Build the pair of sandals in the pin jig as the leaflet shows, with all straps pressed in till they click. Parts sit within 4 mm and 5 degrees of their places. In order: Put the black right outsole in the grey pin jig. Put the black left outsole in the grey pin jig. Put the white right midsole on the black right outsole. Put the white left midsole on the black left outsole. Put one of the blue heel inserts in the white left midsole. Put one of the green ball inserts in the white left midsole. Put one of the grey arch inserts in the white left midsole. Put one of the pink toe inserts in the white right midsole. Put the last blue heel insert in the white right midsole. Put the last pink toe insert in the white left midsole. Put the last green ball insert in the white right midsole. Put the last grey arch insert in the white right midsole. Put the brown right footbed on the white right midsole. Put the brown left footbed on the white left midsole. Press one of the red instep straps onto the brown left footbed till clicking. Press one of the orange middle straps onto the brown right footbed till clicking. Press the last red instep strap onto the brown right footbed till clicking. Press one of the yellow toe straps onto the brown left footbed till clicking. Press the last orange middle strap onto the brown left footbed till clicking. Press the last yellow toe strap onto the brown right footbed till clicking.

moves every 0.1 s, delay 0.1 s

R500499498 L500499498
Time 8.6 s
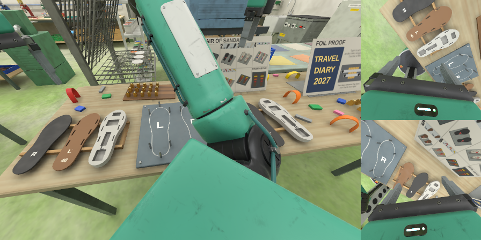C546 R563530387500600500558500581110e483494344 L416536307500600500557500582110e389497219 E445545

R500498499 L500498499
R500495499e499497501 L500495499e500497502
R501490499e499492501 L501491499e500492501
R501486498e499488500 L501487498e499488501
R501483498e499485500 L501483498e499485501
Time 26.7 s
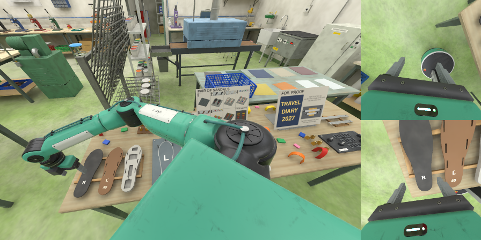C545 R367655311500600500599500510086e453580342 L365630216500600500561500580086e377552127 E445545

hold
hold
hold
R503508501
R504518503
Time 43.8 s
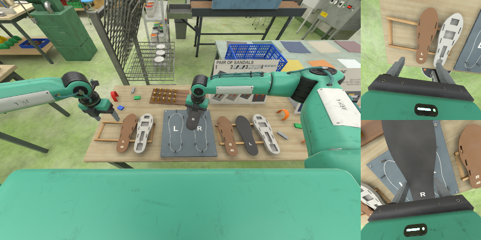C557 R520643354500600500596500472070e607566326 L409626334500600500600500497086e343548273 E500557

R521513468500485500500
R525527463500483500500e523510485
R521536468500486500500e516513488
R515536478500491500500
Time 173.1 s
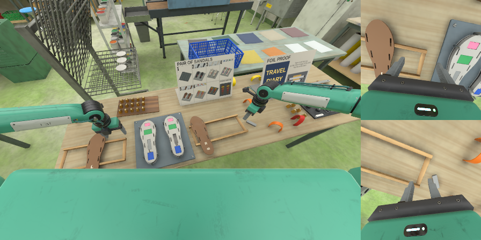C557 R604655358499600499568501573038e648557287 L409654327500600500597500524086e343556275 E500557

R535521502500495500500e500506499
R518523501500497500500
R507517500
R501512499
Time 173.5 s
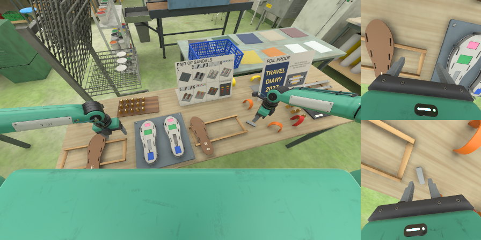C557 R619664359499600499562501578038e649561285 L409655327500600500597500523086e344556276 E500557

hold
hold
hold
R500499499
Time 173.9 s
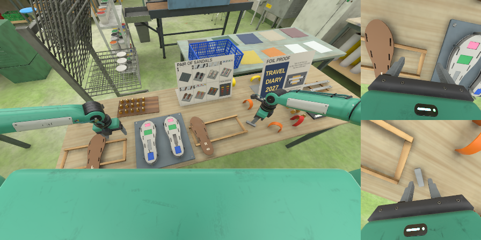C557 R620667359500600500562500579038e649562285 L409655326500600500597500523086e344556276 E500557

hold
R499499499
hold
R499499499
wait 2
R499505498500498500500
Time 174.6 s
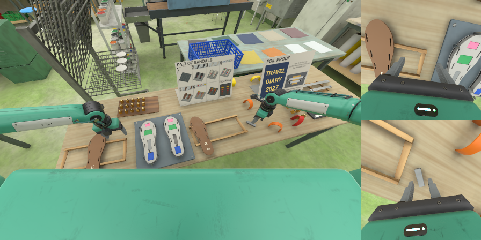C557 R620667359500600500562500579038e649562285 L409655326500600500597500524086e344556276 E500557

R498512498500497500500
R498516497500497500500
R498516498500498500500
R498513498
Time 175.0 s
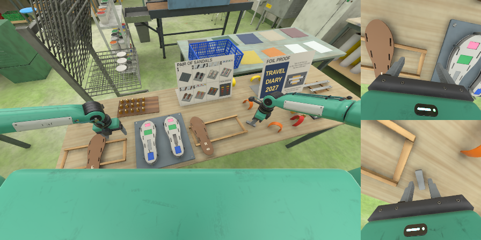C557 R619673358500600500559501581038e648564287 L409655326500600500597500524086e344556276 E500557

R499508499
R500503499
hold
hold
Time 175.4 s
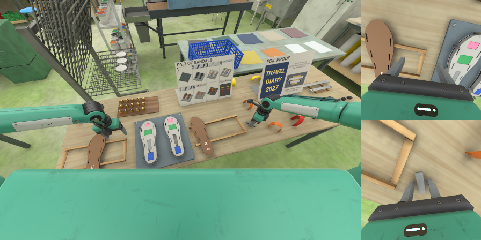C557 R619676358500600500559501581038e647566288 L409655326500600500597500523086e344556276 E500557

R500499499500499500477
hold
hold
hold
hold
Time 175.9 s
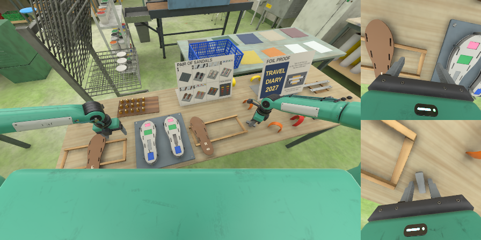C557 R619676358500600500558501582038e647566288 L409655326500600500597500524086e344556276 E500557

hold
hold
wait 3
R499489499
R496478498501501500500e503489498
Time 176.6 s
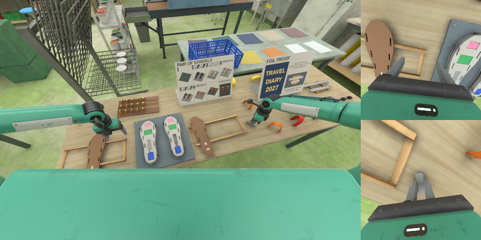C557 R619676358500600500558501581019e647566288 L409655326500600500597500524086e344556276 E500557

R485469496501503500500
R470467491500505500500
R454471488499507500500
R444479485499508500500
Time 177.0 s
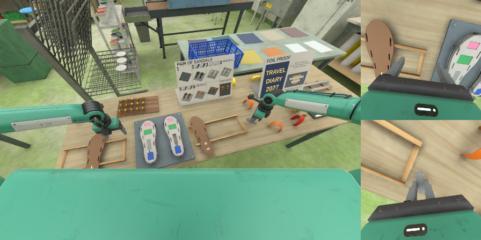C557 R612664357500600501561500579019e649560286 L409654326500600500597500524086e343556276 E500557

R439487485500509500500e489497519
R437491484500510500500e485499524
R437494484499510500500e481500529
R436495483499510500500e478503531
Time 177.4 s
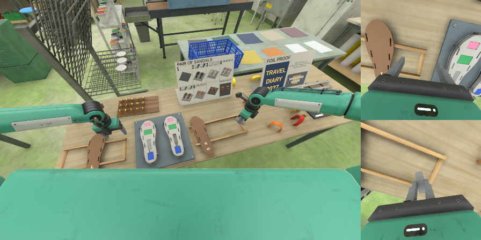C557 R588658351500600500571499570019e645559292 L409654327500600500597500524086e344556276 E500557

R438496483500510500500e475504532
R436495483500510501500
R437496483500510501500
R436495483500510500500
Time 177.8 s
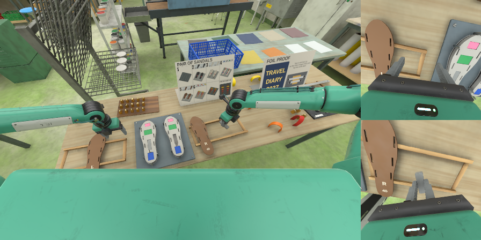C557 R561656344500600500580500559019e635560305 L409655326500600500597500524086e344556276 E500557

R437495483500510500500e457508536
R437495484500510501500e454508534
R437496484500510501500e451509532
R438496484500510500500
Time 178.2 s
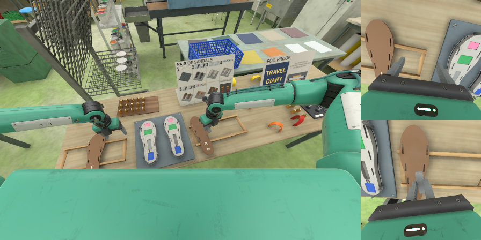C557 R534654337500600500588500547019e618563319 L409654326500600500597500524086e344556276 E500557

R438497484500510500500
R439500484500510501500
R444505485500509501500e446514517
R450509486500508500500
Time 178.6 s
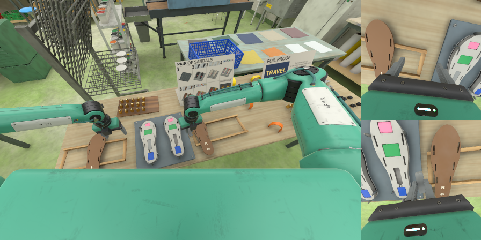C557 R508654331500600500594500534019e596569330 L409654326500600500597500524086e344556275 E500557

R464516490500506500500
R480521494500504501500
R493520497
R499515498
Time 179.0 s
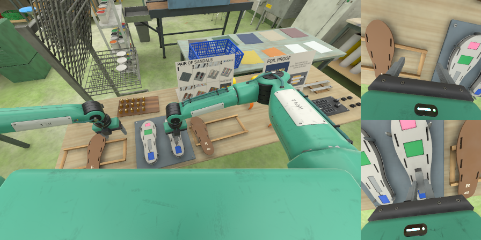C557 R492660327501600499597500525019e580576334 L409654326500600500597500524086e345556276 E500557

R501508499
R501502499
hold
hold
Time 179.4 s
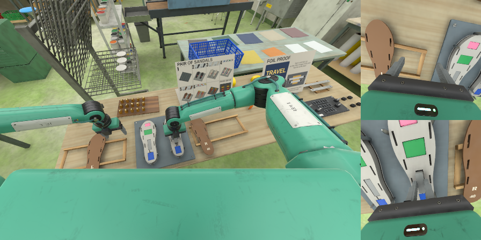C557 R491665327500600500597500524019e579579333 L409654326500600500597500523086e344556276 E500557

hold
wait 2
R502499499
hold
hold
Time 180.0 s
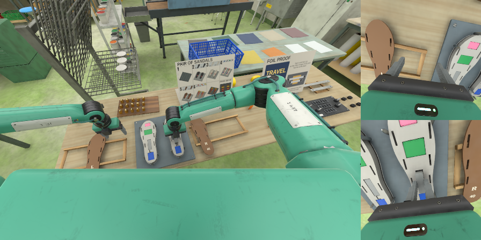C557 R492664327500600500597500525019e579579333 L409654326500600500597500524086e344556276 E500557

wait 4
R501500499
R500502500
R500503500
R501504499
R501504499
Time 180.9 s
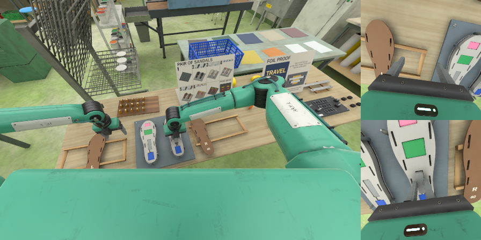C557 R491665327500600500597500524019e579579333 L409654326500600500597500524086e344556276 E500557

R501504499
R501503499
R501502499
hold
